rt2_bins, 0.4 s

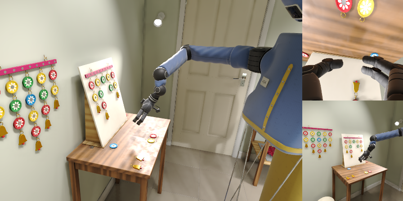R 747 -382 135, 52 -11 -85, 19 98 -2, 47, tips 0 -36 159, 15 34 160, -15 34 160. Base. Camera 770 806 720, -9 -93 -35, -100 7 6

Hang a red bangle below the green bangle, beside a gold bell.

0 59 119 92 161 205 119 175 128 128 128 128 128 128 128 128 128 128 128 128
